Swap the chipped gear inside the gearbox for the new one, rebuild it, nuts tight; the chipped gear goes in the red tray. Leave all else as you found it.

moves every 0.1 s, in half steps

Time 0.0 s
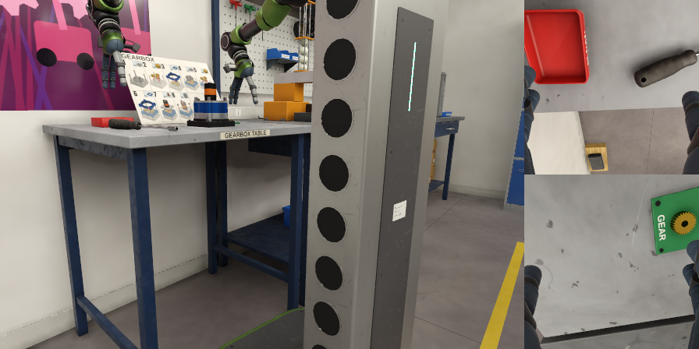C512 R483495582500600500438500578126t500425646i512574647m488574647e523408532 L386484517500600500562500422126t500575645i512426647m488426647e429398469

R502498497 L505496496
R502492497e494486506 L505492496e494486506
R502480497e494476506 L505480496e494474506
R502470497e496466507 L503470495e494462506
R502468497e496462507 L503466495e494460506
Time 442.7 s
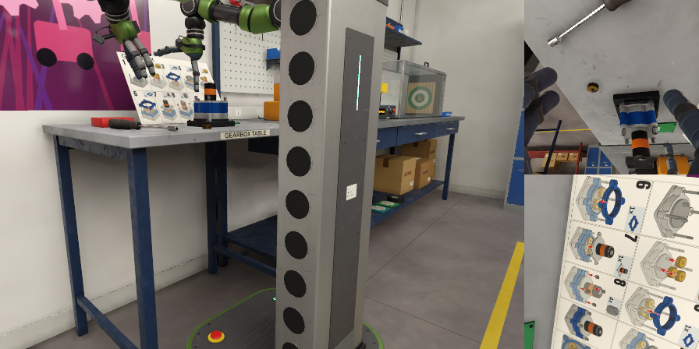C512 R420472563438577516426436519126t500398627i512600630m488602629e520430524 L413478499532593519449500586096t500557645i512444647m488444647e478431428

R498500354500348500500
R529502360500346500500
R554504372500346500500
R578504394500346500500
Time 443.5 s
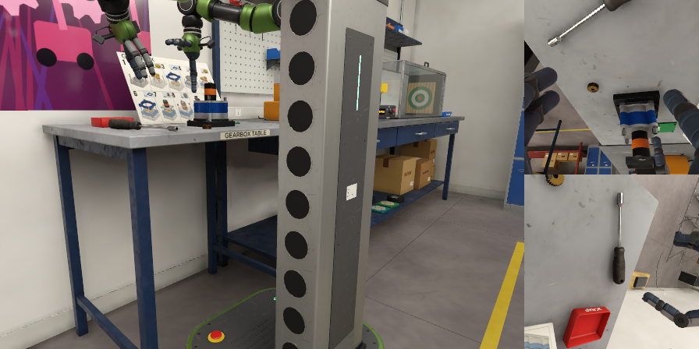C512 R439473527493577436492436424126t500398627i512600630m488602629e522430522 L413478499532593519449500586096t500557645i512444647m488444647e478431428

R617506523500348500500
R610506548500346500500
R593508563500354500500
R562518554500394500500
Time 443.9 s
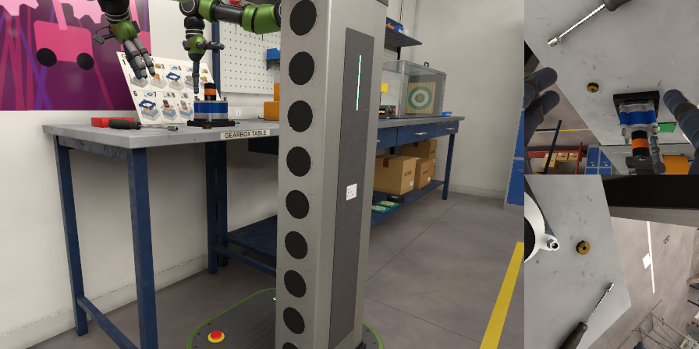C512 R457474533543577452552436443126t500398627i512600630m488602629e524431522 L413478499532593519449500586096t500557645i512444647m488444647e478431428

R529526528500448500500
R490524484501526498500
R453516450500592497500
R423514437497636498500
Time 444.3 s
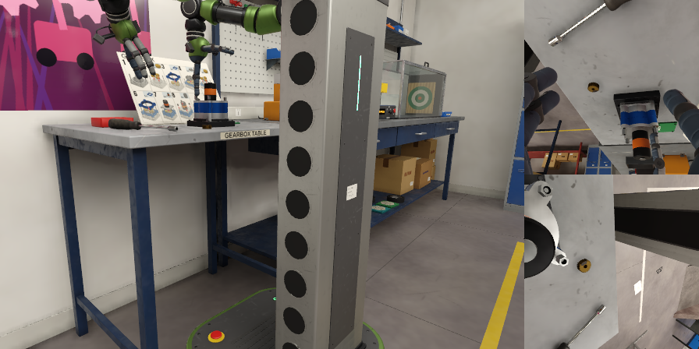C512 R459476534544579456556438445126t500399628i512600630m488602629e525431521 L414478499532593519449500586096t500557645i512444647m488444647e478431428

R398514448495656496500t500497498
R385512471492660497500
R382512499491662498500t500497497
R383510525490662500500t500496496
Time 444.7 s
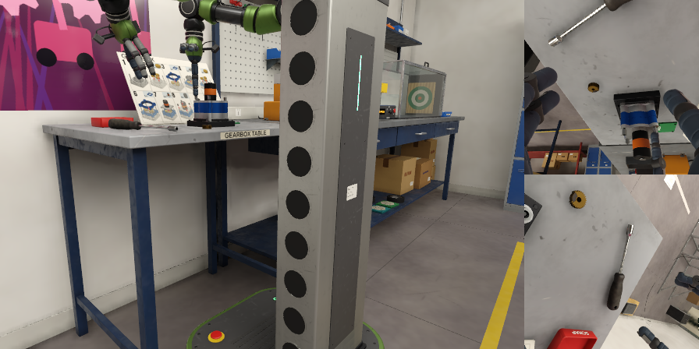C512 R440477527495579439494439421126t500399628i512600630m488602629e524431521 L414478499532593519449500586096t500557645i512444647m488444647e478431428

R392510550490662503500
R406510574490660503500
R427510593491660505500t500497497
R450510606492660507500
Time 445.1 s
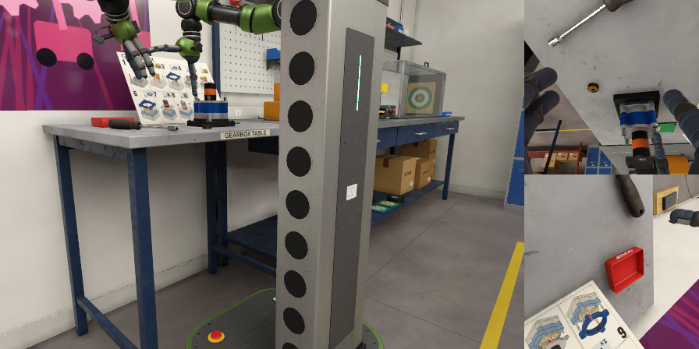C512 R423477537449579466435439455126t500396626i512600630m488602629e522430522 L413478499532593519449500586096t500557645i512444647m488444647e478431428

R475510615497662508500
R500510620497662508500t500499499
R528510616498662509500
R553510608501662508500
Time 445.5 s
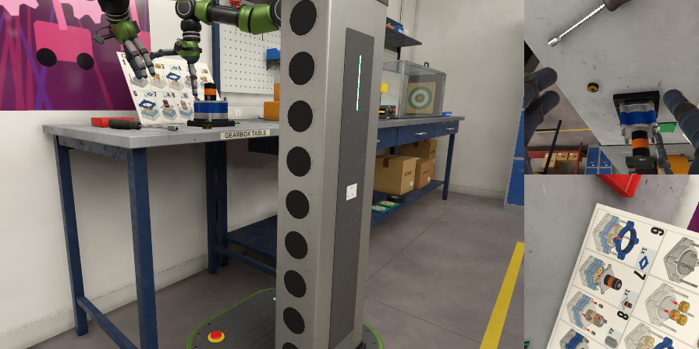C512 R420476557441579519424438522126t500396626i512600630m488602629e520430523 L413478499532593519449500586096t500557645i512444647m488444647e478431428

R577510593502664507500
R596510575504664508500
R610510554505664507500t500500499
R619510527506664505500t500500499
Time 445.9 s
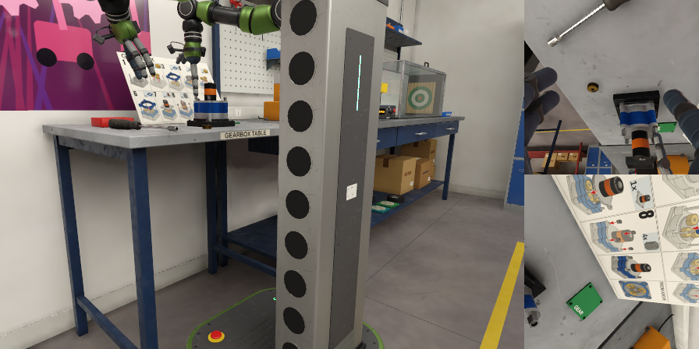C512 R433476572478579558470438573126t500397626i512600630m488602629e521430523 L414478499532593519449500586096t500557645i512444647m488444647e478431428

R623510502508664503500t500500499
R619510479509664502500
R611510455508664499500t500497497
R598510434508664496500
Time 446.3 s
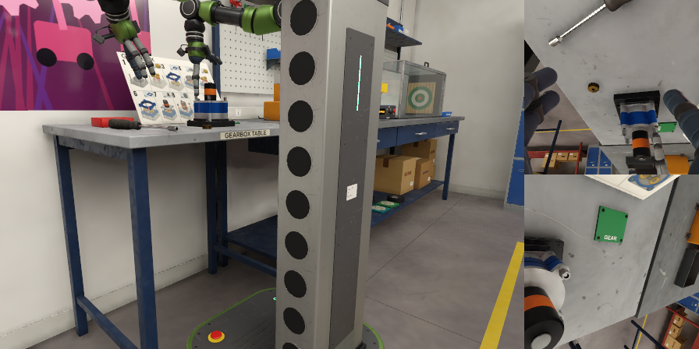C512 R453477570531579553538439570126t500400629i512600630m488602629e523430522 L413478499532593519449500586096t500557645i512444647m488444647e478431428

R581510413509664495500t500495496
R560510397508664493500t500495496
R537508392506656492500t500495496
R515496416503616492500t500496496
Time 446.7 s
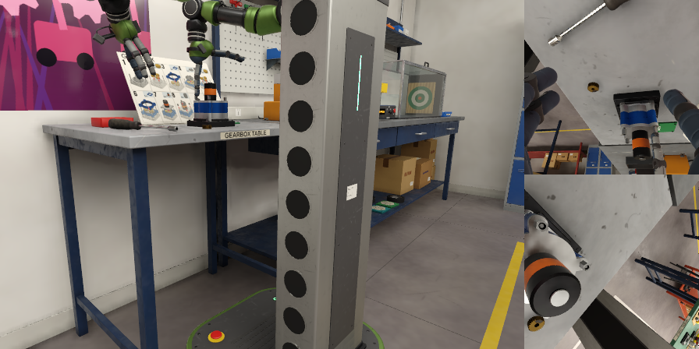C512 R465477554561579510578439515126t500397627i512600630m488602629e525431522 L414478499532593519449500586096t500557645i512444647m488444647e478431428

R503484451
R499482479503528492500
Rt500500499
Rt500501500
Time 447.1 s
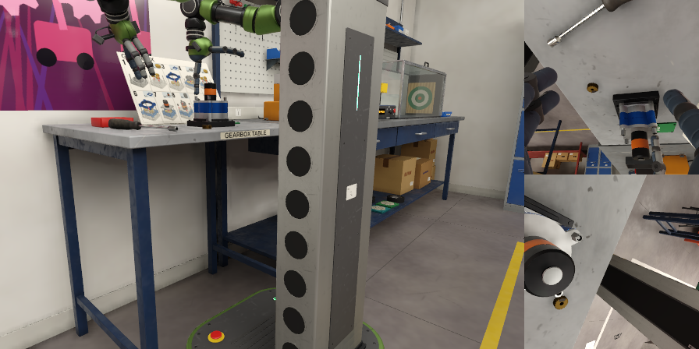C512 R465475548563577493577436491126t500397627i512600630m488602629e524431522 L413478499532593519449500586096t500557645i512444647m488444647e478431428

hold
Rt500498498
hold
Rt500496497
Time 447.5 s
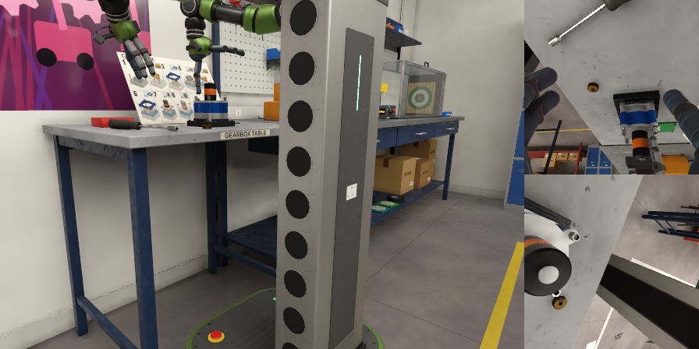C512 R465474547564577493576436491126t500400629i512600630m488602629e524431522 L414478499532593519449500586096t500557645i512444647m488444647e478431428

R500498503498496499500
R500500520500474500500
R499500537500450500500
R498500552500432500500
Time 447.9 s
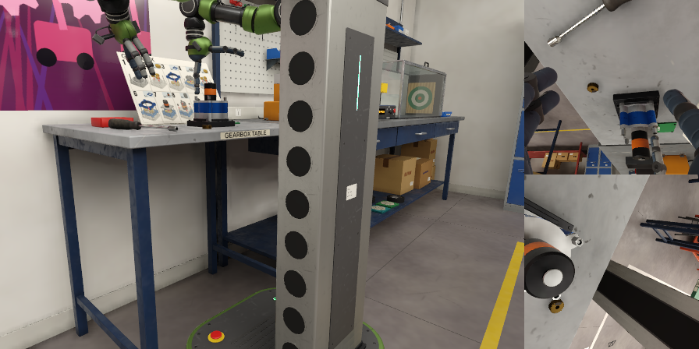C512 R465474550564577499577436499126t500397627i512600630m488602629e524431522 L413478499532593519449500586096t500557645i512444647m488444647e478431428

R494500559500420500500
R480500574500396500500
R460500583500372500500
R436498585500352500500
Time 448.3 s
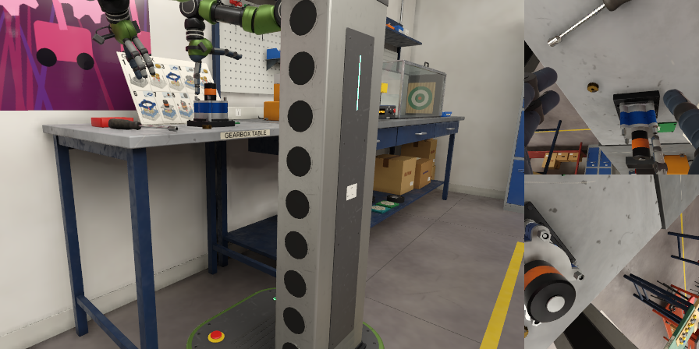C512 R462475562556576532566436539126t500397627i512600630m488602629e523431522 L413478499532593519449500586096t500557645i512444647m488444647e478431428

R415498573500344500500
R397500554499340502500
R387500531499340502500
R385498504500340503500
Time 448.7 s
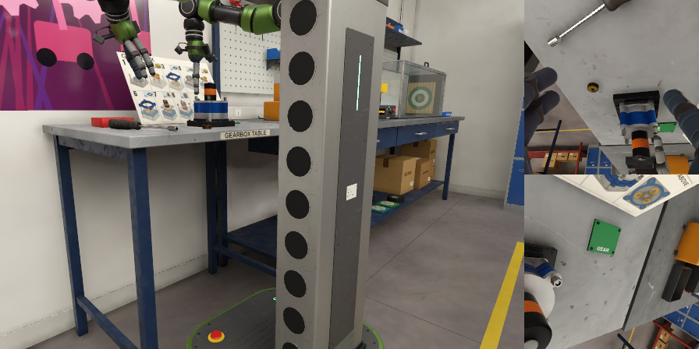C512 R446475573511577563512436576126t500397627i512600630m488602629e522430522 L413478499532593519449500586096t500557645i512444647m488444647e478431428

R388498478500340503500
R394498450500338503500
R406500429499338502500
R425500408500338500500
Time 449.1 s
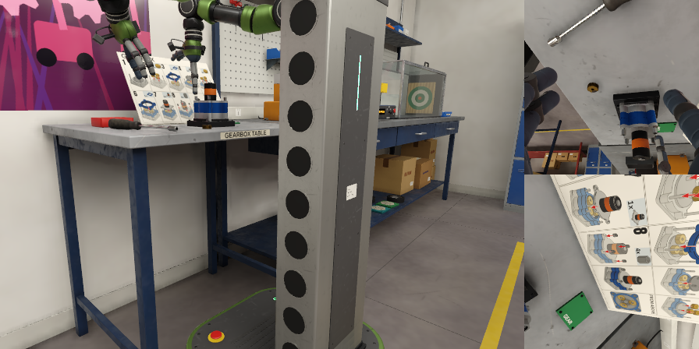C512 R427475568457577547448436557126t500397627i512600630m488602629e522430522 L413478499532593519449500586096t500557645i512444647m488444647e478431428

R446500394500340500500
R471498385499340502500
R499498382499340502500
R525498385499340502500
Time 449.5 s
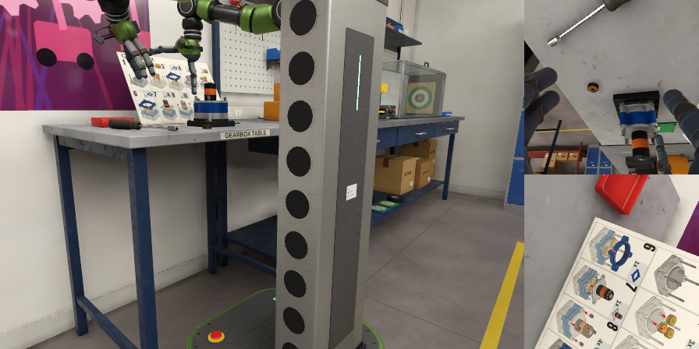C512 R419475549436577496423436495126t500397627i512600630m488602629e522430522 L413478499532593519449500586096t500557645i512444646m488444647e478431428

R550500391500340500500
R571498403500340500500
R590498421500340500500
R604498445498340499500
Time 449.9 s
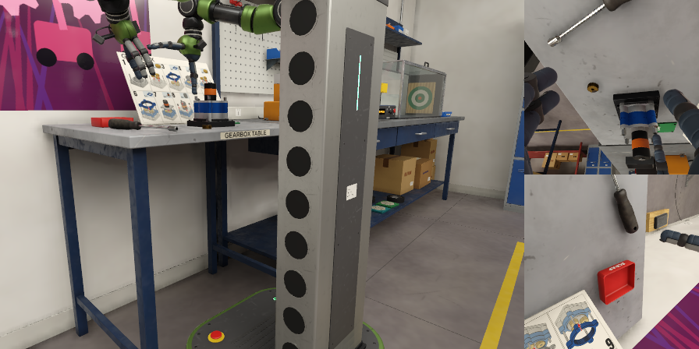C512 R429475531463577448456436437126t500397627i512600630m488602629e523431522 L413478499532593519449500586096t500557645i512444647m488444647e478431428

R616498469498340499500
R621498496498338499500
R621500521500338500500
R611500547500338500500
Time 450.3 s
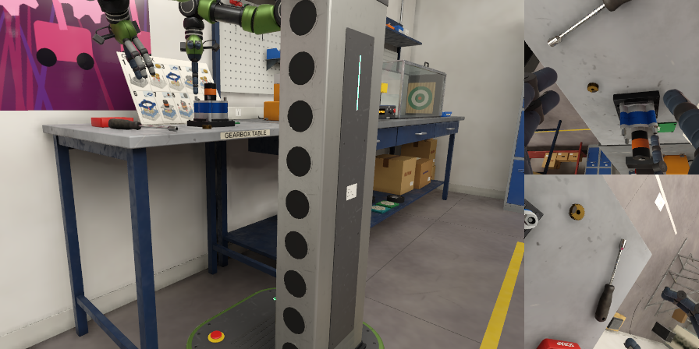C512 R448474528518577438521436426126t500397627i512600630m488602629e523431522 L413478499532593519449500586096t500557645i512444647m488444647e478431428

R595502564500348500500
R562512554500390500500
R529524528500446500500
R490522484500526500500
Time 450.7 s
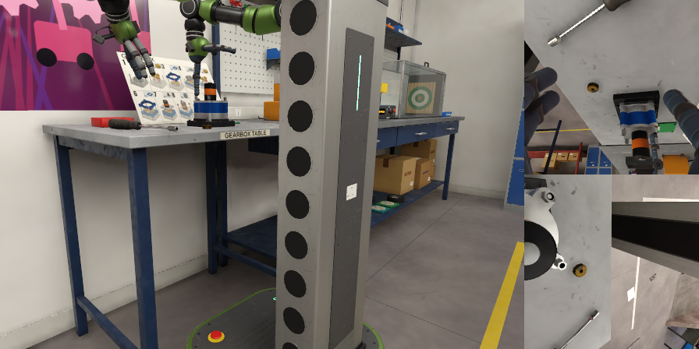C512 R461476537552577463563436456126t500397627i512600630m488602629e524431522 L413478499532593519449500586096t500557645i512444647m488444647e478431428

R451516452501592498500
R423512439497636498500
R400512449495654496500
R388510471492660497500
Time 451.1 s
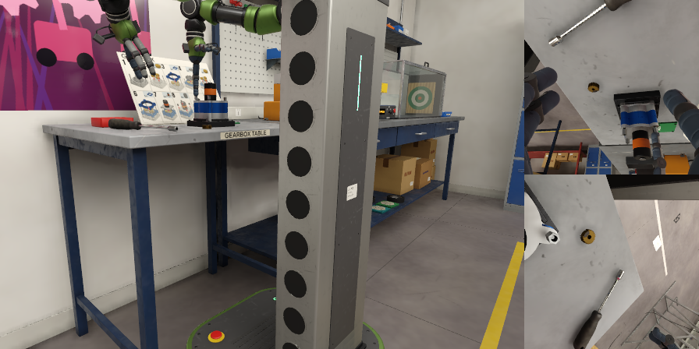C512 R450477529522579442529439427126t500398627i512600630m488602629e525431521 L414478499532593519449500586096t500557645i512444647m488444647e478431428

R383510497492662497500
R385508524490662500500
R393510548492662501500t500498498
R406508571492662504500
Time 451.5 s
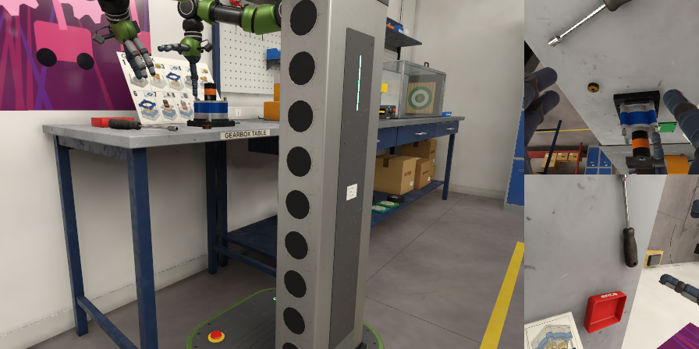C512 R431477530468579447461438431126t500397627i512600630m488602629e523431522 L413478499532593519449500586096t500557645i512444647m488444647e478431428

R424510593492662504500
R446510608493662505500
R473510616495662506500
R500508620498662509500
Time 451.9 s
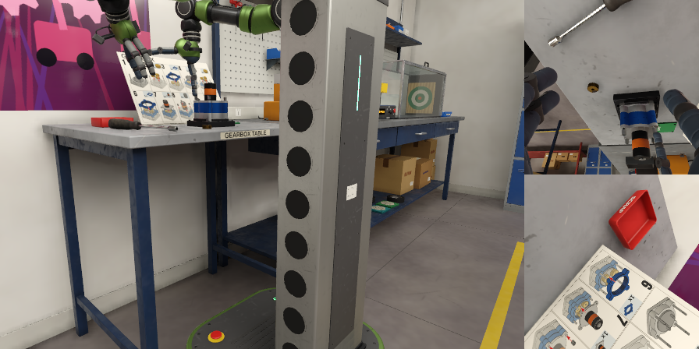C512 R419477547439579492422439488126t500397626i512600630m488602629e521430523 L413478499532593519449500586096t500557645i512444647m488444647e478431428

R525508617501660508500
R552508609501662508500
R574510596502662507500
R593508576505662507500
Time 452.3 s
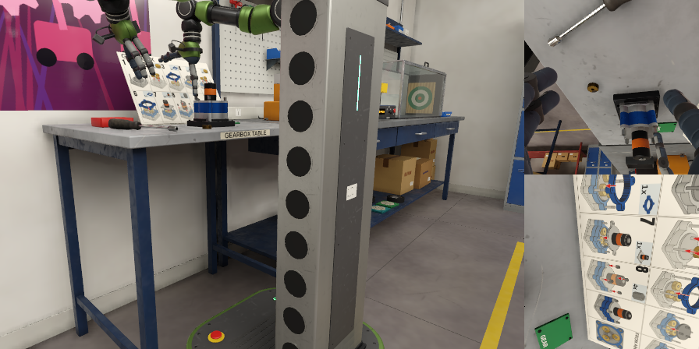C512 R425477566455579542442438553126t500396626i512600630m488602629e521430523 L413478499532593519449500586096t500557645i512444647m488444647e478431428

R608508554506662505500
R619508530508664503500
R622508504508664503500t500500499
R620508477509664502500
